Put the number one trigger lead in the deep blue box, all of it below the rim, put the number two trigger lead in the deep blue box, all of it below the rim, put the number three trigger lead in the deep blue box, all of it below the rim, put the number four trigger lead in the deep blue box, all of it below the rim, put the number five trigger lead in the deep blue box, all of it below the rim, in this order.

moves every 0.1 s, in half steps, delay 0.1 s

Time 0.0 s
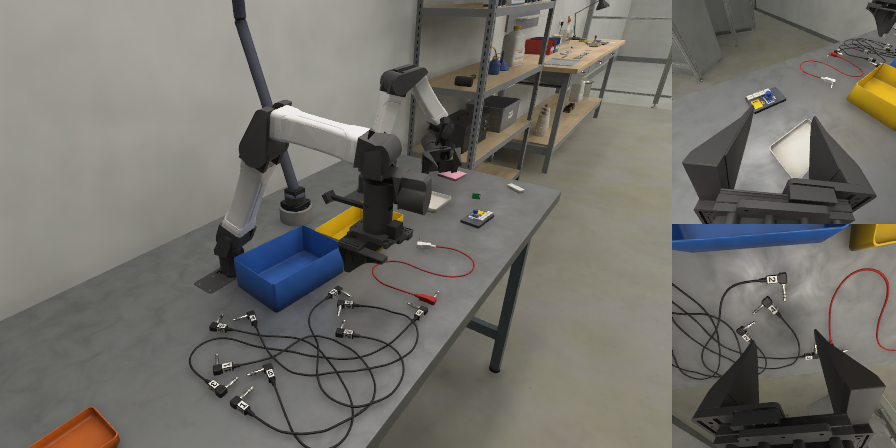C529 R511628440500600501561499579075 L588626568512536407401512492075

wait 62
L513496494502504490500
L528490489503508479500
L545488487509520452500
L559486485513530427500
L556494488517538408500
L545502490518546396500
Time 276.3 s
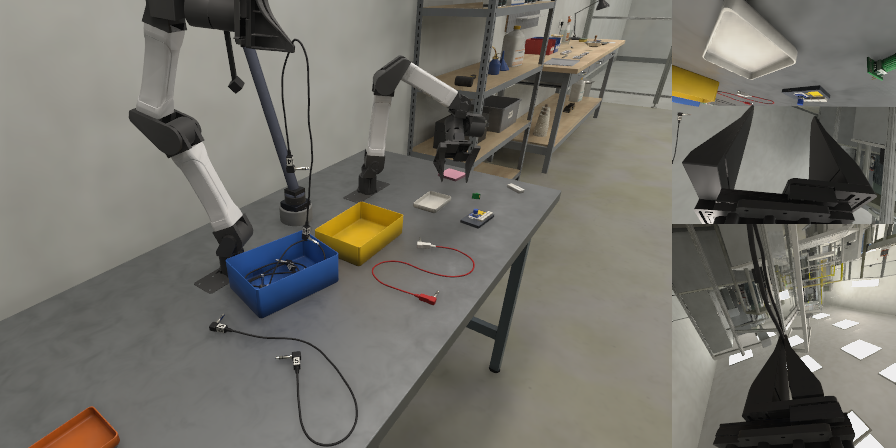C529 R484523462596511476525499597003 L594637566494566425600501493075

hold
hold
hold
hold
hold
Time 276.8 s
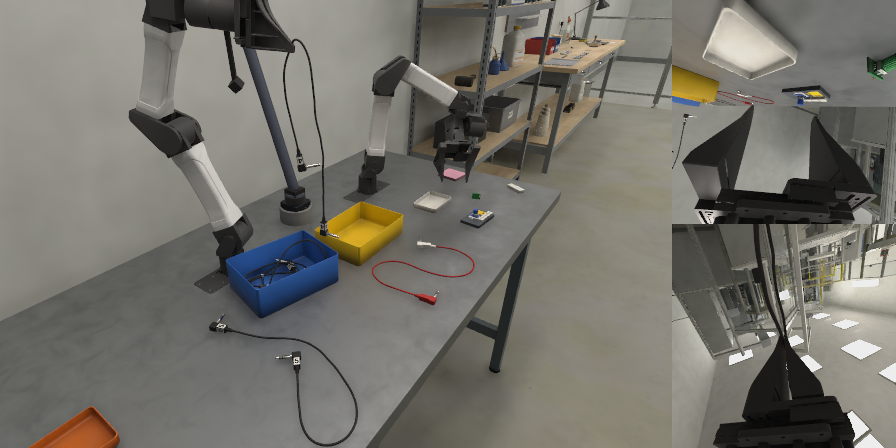C529 R484523462596511476525499597003 L594637566494566425600501493075

hold
hold
hold
hold
hold
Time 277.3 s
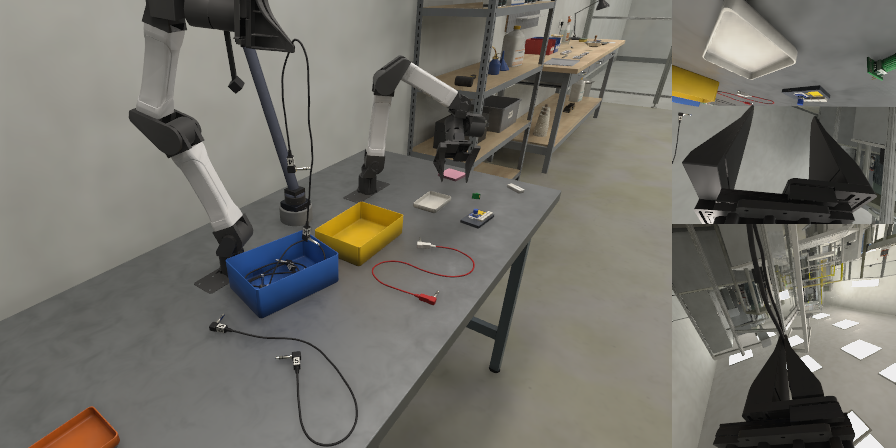C529 R484523462596511476525499597003 L594637566494566425600501493075

hold
hold
hold
hold
hold
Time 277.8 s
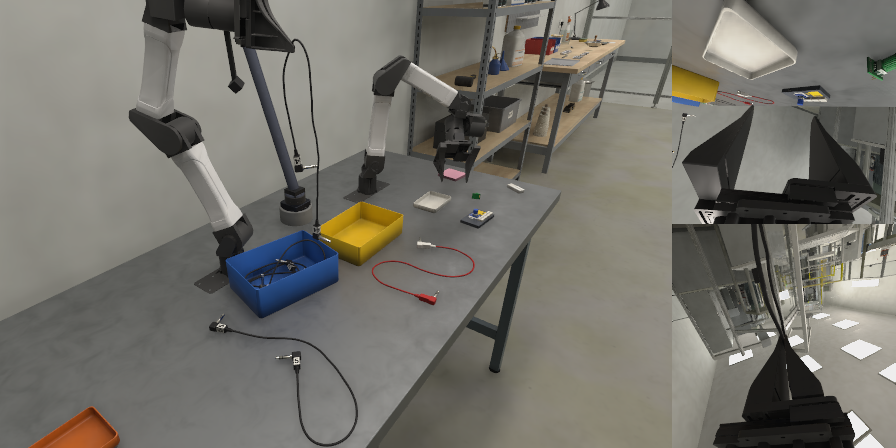C529 R484523462596511476525499597003 L594637566494566425600501493075

hold
hold
hold
hold
hold
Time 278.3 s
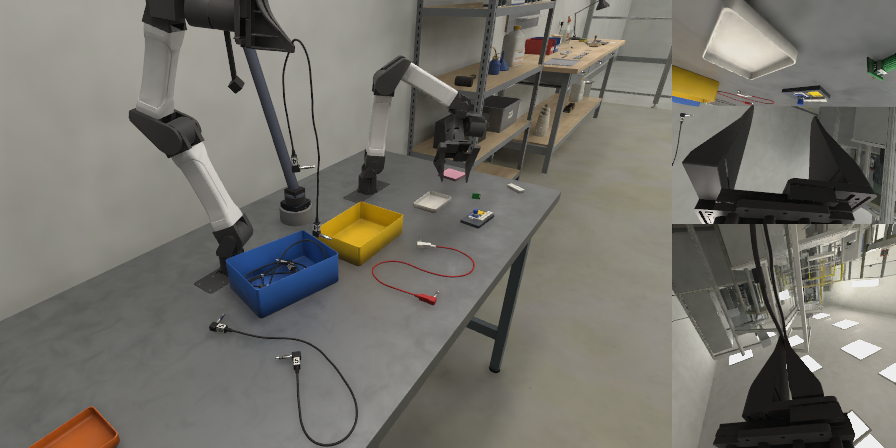C529 R484523462596511476525499597003 L594637566494566425600501493075

hold
hold
hold
hold
hold
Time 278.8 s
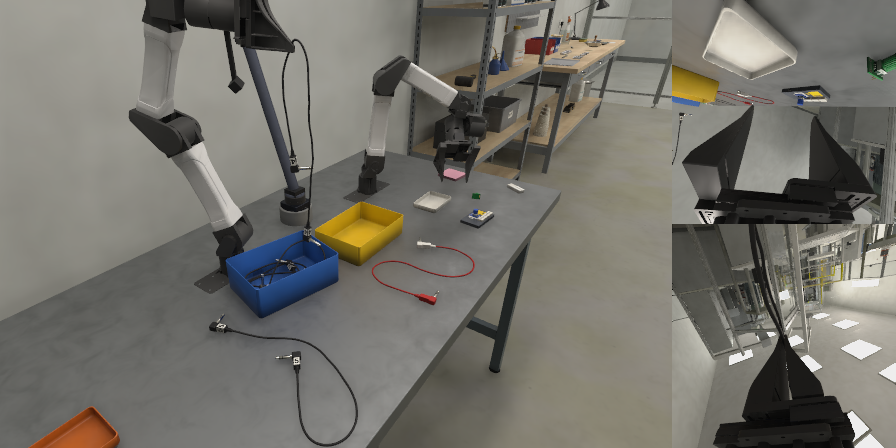C529 R484523462596511476525499597003 L594637566494566425600501493075

hold
hold
hold
hold
hold
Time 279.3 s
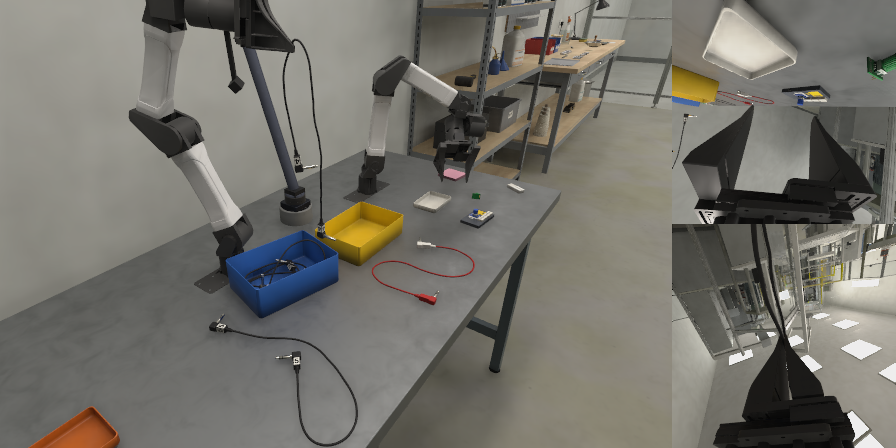C529 R484523462596511476525499597003 L594637566494566425600501493075

hold
hold
hold
hold
hold
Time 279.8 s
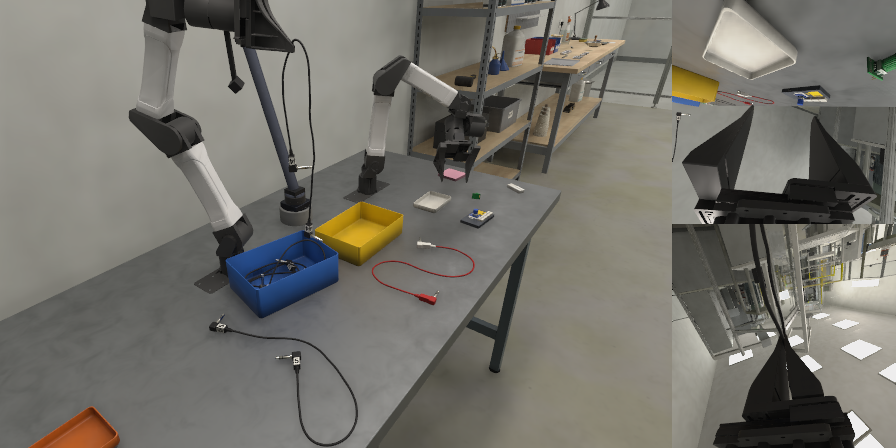C529 R484523462596511476525499597003 L594637566494566425600501493075

hold
hold
hold
hold
hold
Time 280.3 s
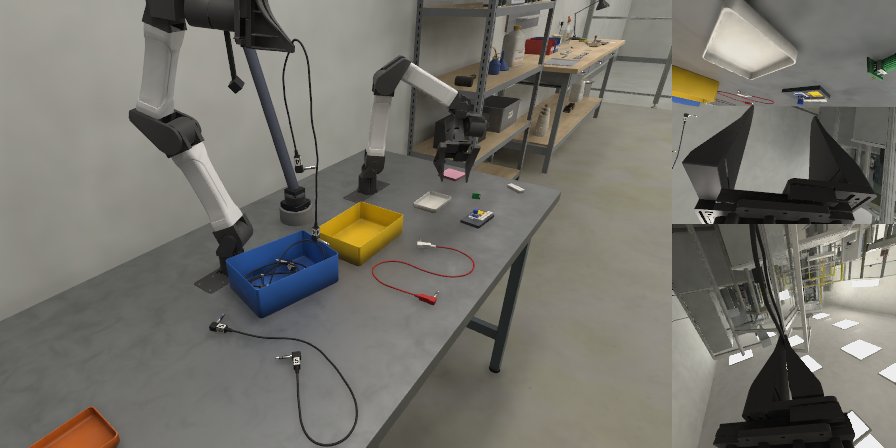C529 R484523462596511476525499597003 L594637566494566425600501493075

hold
hold
hold
hold
hold
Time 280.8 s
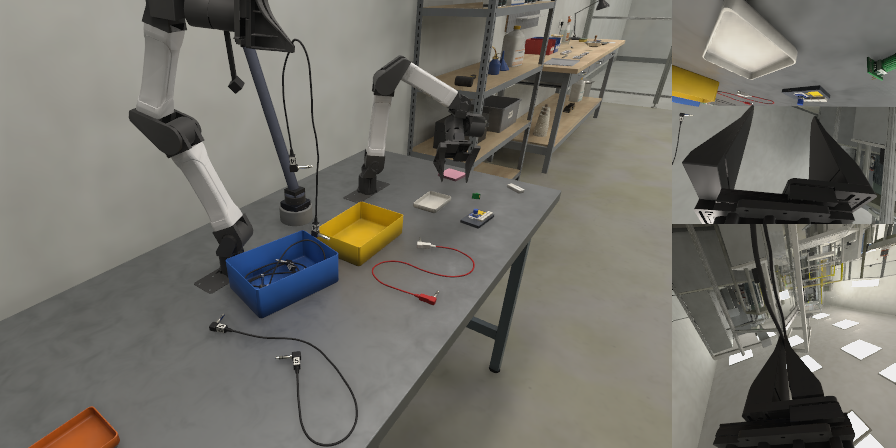C529 R484523462596511476525499597003 L594637566494566425600501493075

hold
hold
hold
hold
hold
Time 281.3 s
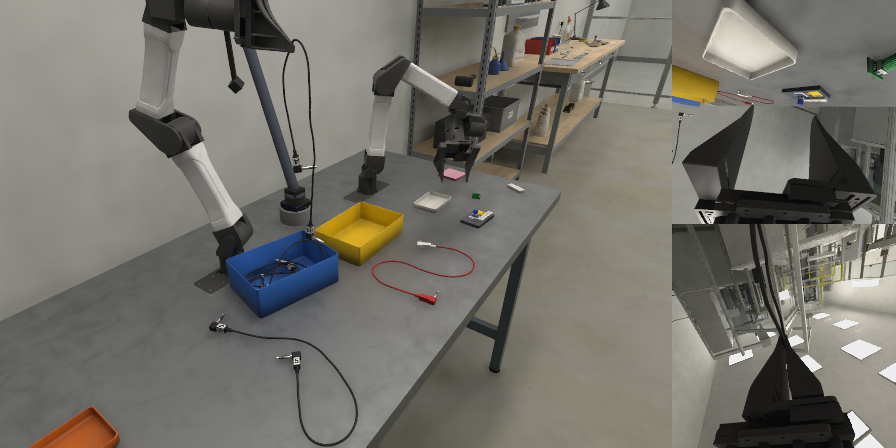C529 R484523462596511476525499597003 L594637566494566425600501493075

hold
hold
hold
hold
hold
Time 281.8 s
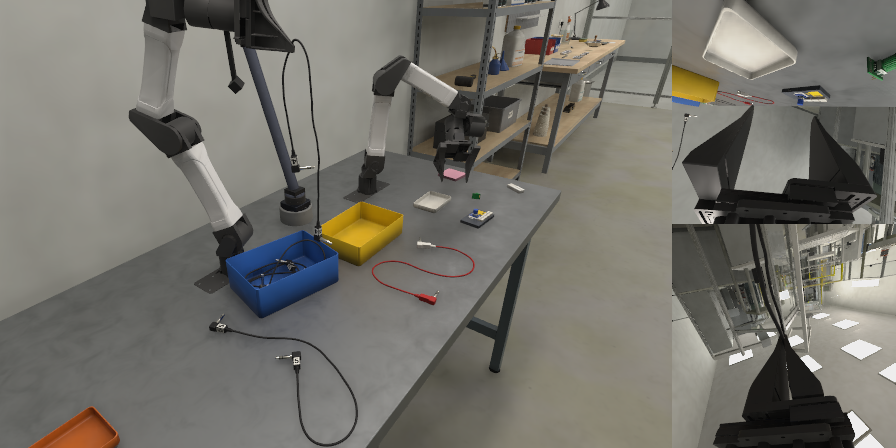C529 R484523462596511476525499597003 L594637566494566425600501493075

hold
hold
hold
hold
hold
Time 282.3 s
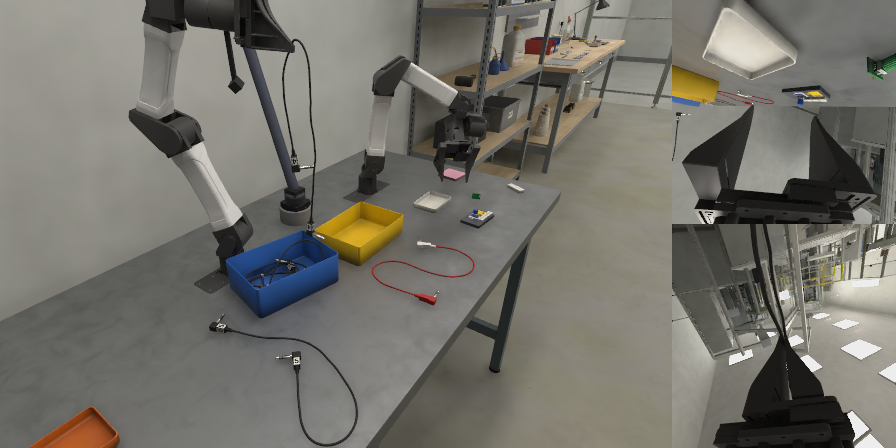C529 R484523462596511476525499597003 L594637566494566425600501493075

hold
hold
hold
hold
hold
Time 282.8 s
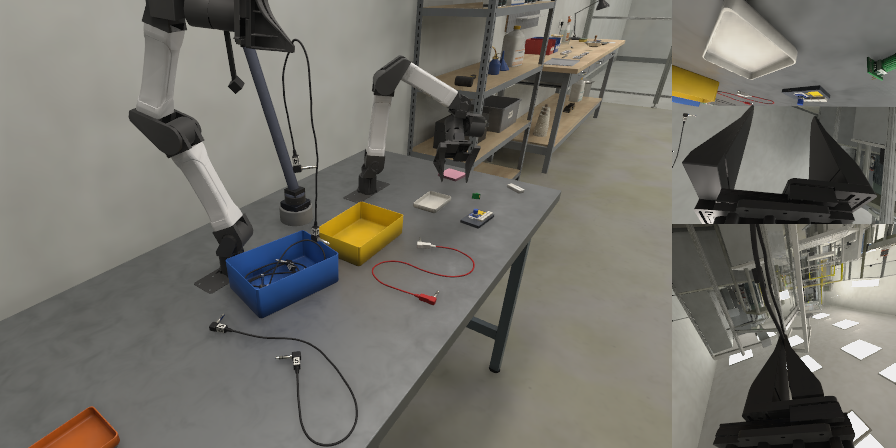C529 R484523462596511476525499597003 L594637566494566425600501493075

hold
hold
hold
hold
hold
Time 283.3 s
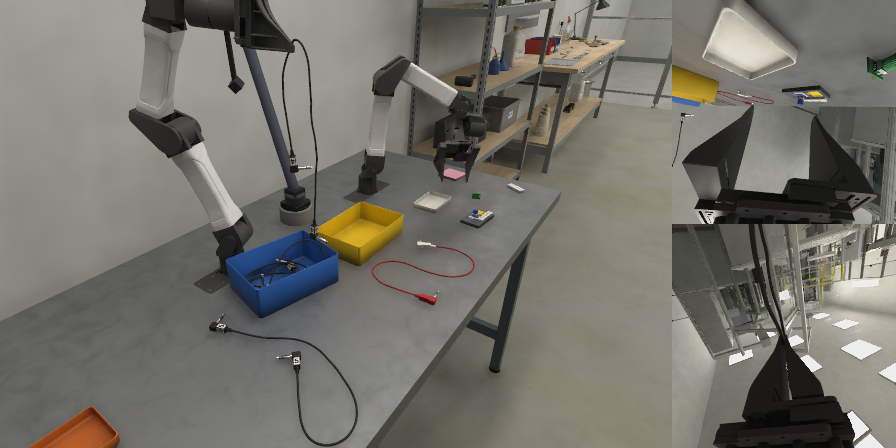C529 R484523462596511476525499597003 L594637566494566425600501493075

hold
hold
hold
hold
hold
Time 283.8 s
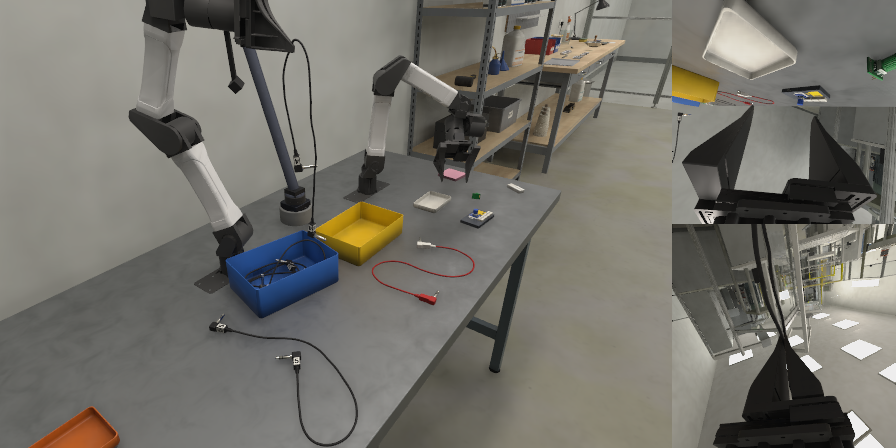C529 R484523462596511476525499597003 L594637566494566425600501493075

hold
hold
hold
hold
hold
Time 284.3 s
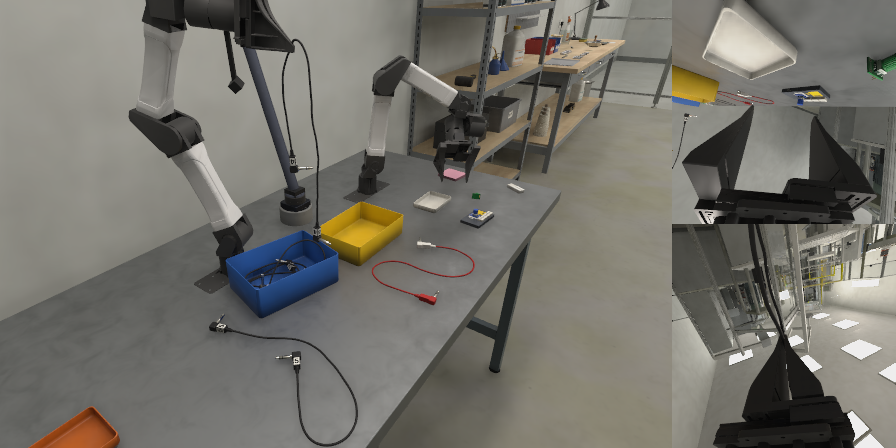C529 R484523462596511476525499597003 L594637566494566425600501493075

hold
hold
hold
hold
hold
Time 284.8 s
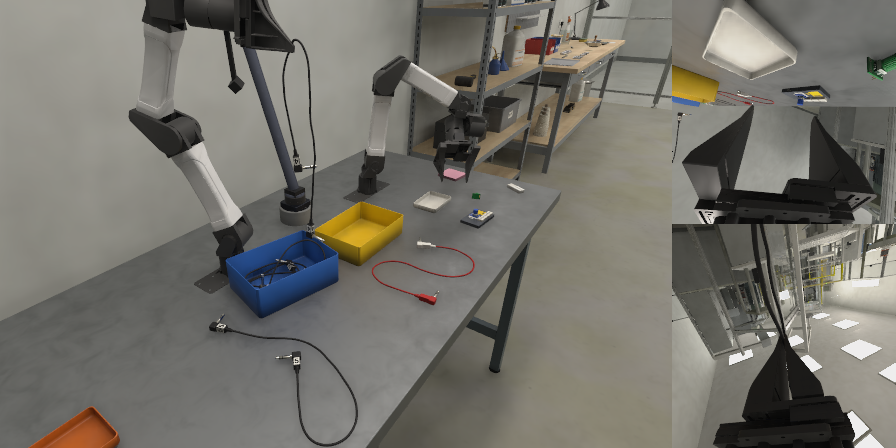C529 R484523462596511476525499597003 L594637566494566425600501493075

hold
hold
hold
hold
hold
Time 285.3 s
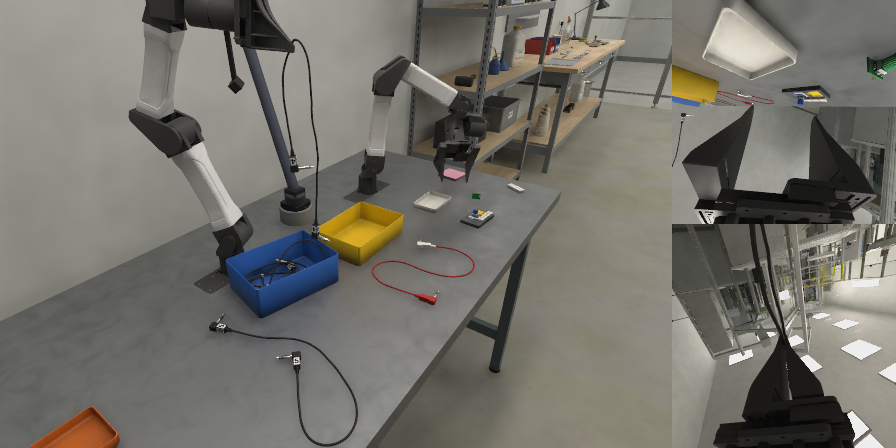C529 R484523462596511476525499597003 L594637566494566425600501493075

hold
hold
hold
hold
hold
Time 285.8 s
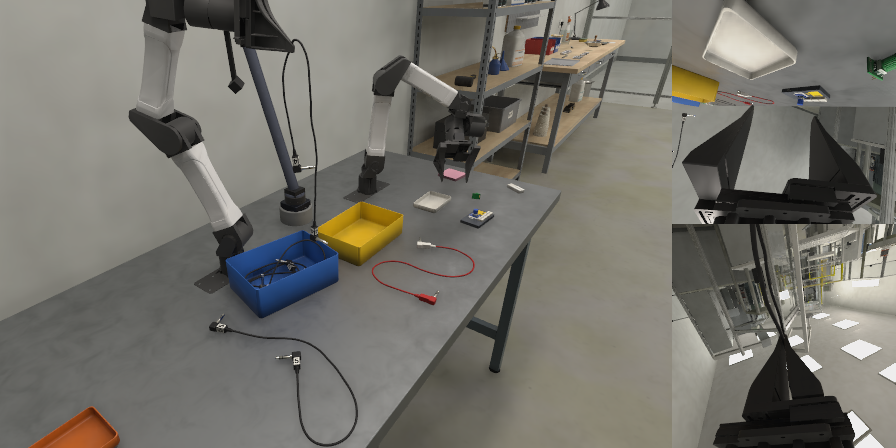C529 R484523462596511476525499597003 L594637566494566425600501493075

hold
hold
hold
hold
hold
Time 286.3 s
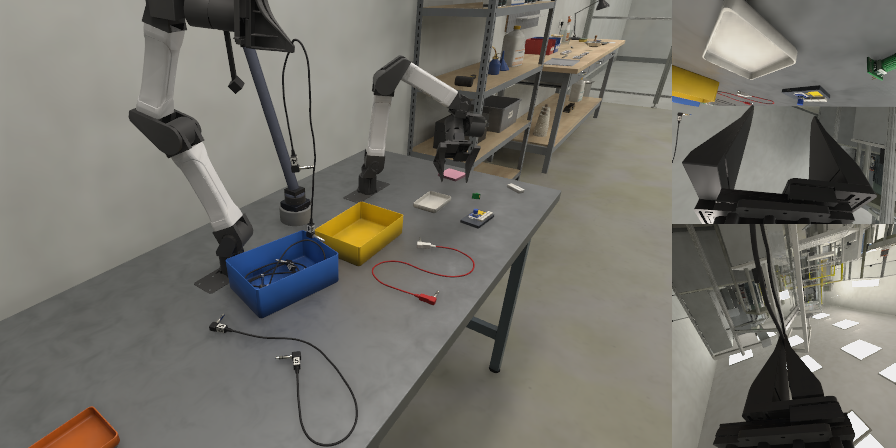C529 R484523462596511476525499597003 L594637566494566425600501493075

hold
hold
hold
hold
R481542530500486516500
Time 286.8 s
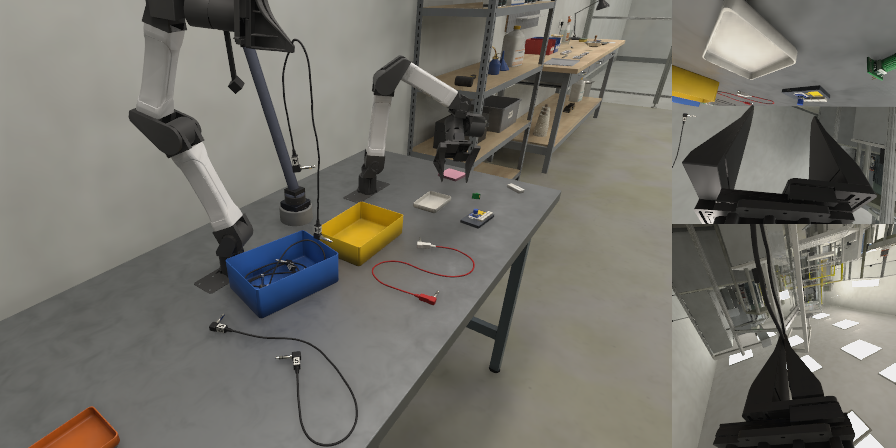C529 R484523462596511476525499597003 L594637566494566426600501493075

R469582549504476531500
R461610540506484540500
R459614502507506542500
R456588441507546532500
R453556392507578520500
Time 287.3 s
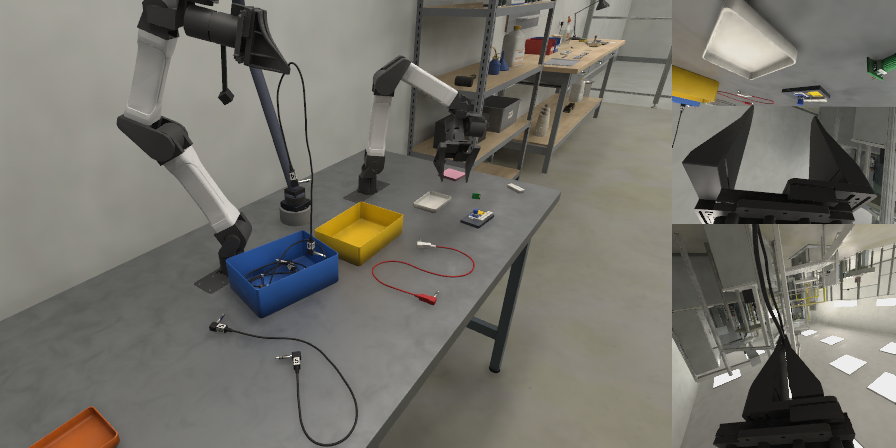C529 R479537466594529483518500598003 L594637566494566426600501493075

R435530363505602509500
R411518354504614504500
R384520368505618506500
R375528394509608508500
R415554452512562511500
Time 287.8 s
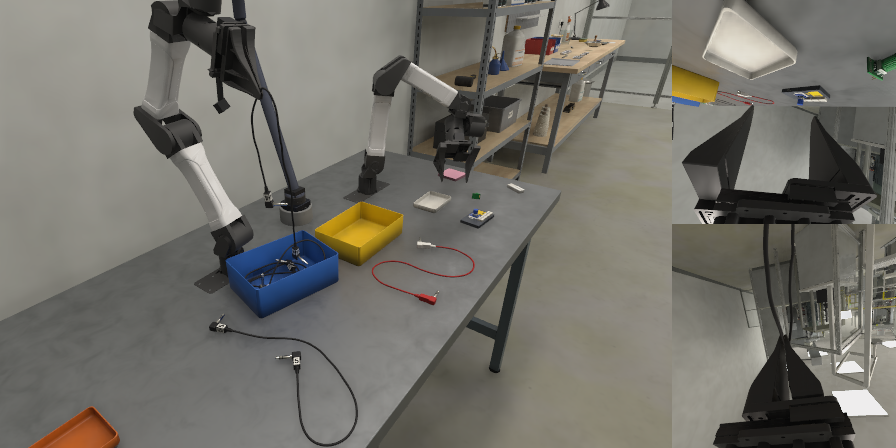C529 R464542441561534428576500565003 L594637566494566426600501493075

R470578511515508514500
R529600576520446517500
R565598610522412518500
R591586615519400515500
R611578605515396516500
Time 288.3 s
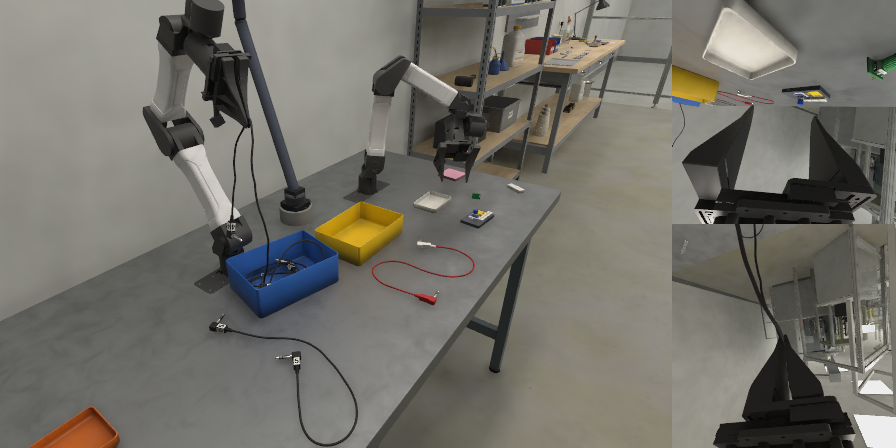C529 R463556447564546438569502573003 L594637566494566426600501493075

R614574581516404518500
R619566563513402518500
R630560566508394515500
R637566579503390513500
R634582598499404508500
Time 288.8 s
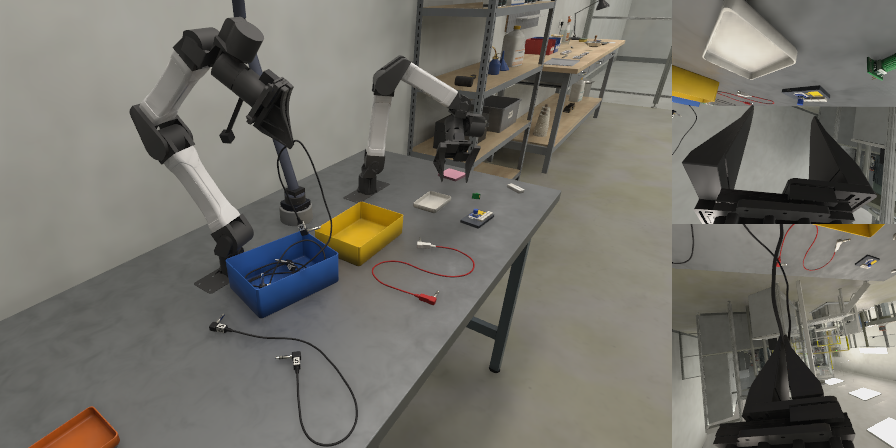C529 R482571461577562487518498598003 L594637566494566426600501493075

R627594607497430503500
R622604608
R624610601496488490500
R630612593497508484500
R634608585498520480500
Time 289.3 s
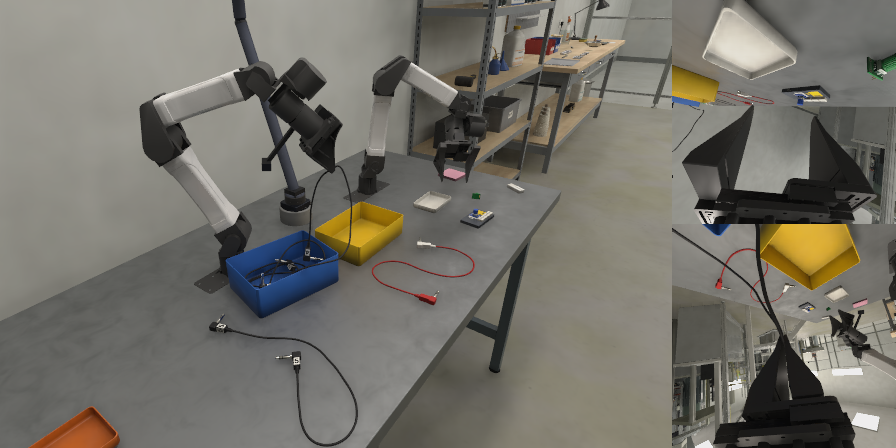C529 R501593483569570520475497597003 L594637566494566426600501493075

R624588572
R607562555504524478500
R582528532504520478500
R556502515
hold
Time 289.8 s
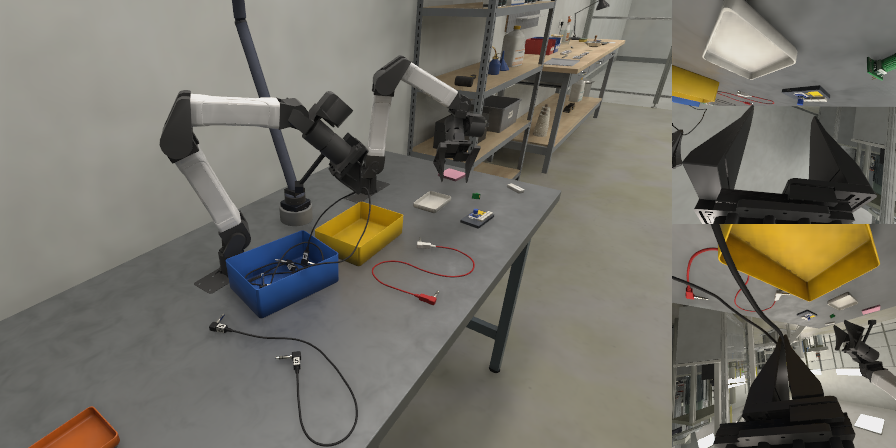C529 R516611495573567514481499598003 L594637566494566426600501493075

hold
hold
hold
hold
hold
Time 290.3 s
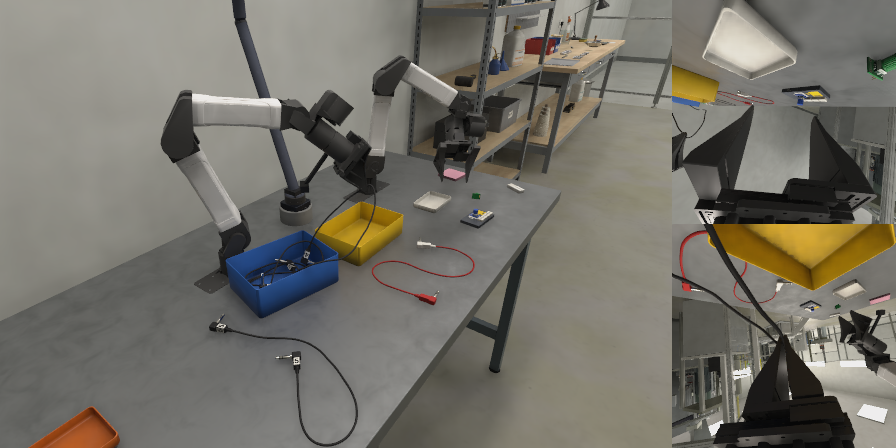C529 R519609495576563513484499599003 L594637566494566426600501493075

hold
hold
hold
hold
hold
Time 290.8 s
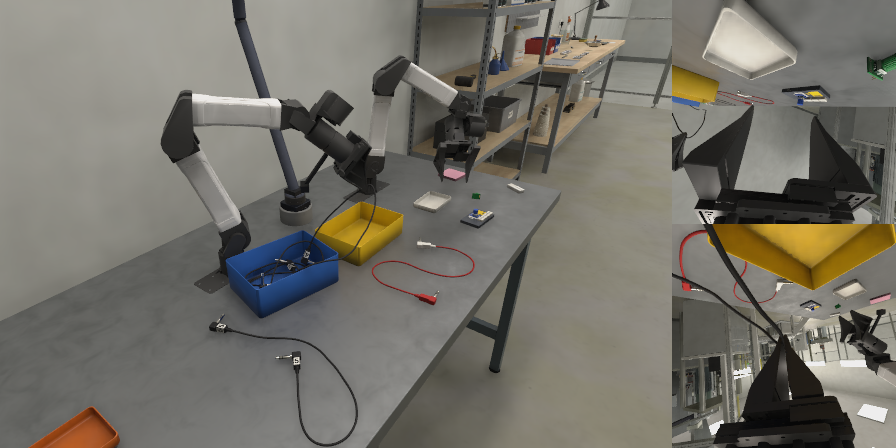C529 R519609495576563513484499599003 L594637566494566426600501493075

hold
hold
hold
hold
hold
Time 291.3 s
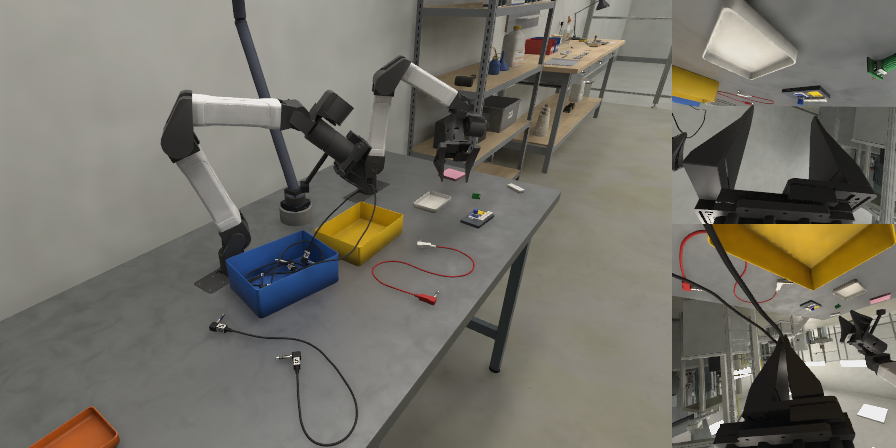C529 R519609495577563513484499599003 L594637566494566426600501493075

hold
hold
hold
hold
hold
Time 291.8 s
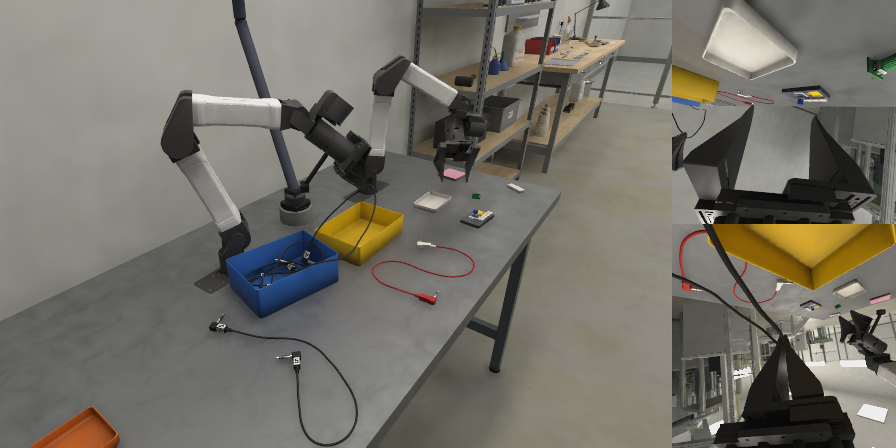C529 R519609495576563513484499599003 L594637566494566426600501493075

hold
hold
hold
hold
hold
